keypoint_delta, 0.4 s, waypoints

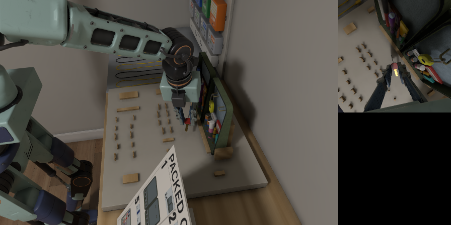R 37 531 544, 13 97 20, 97 -8 -22, 21. Base. Camera 618, -2 68 73, 100 4 0

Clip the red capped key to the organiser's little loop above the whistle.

R462492461584471545562463525 B500500500
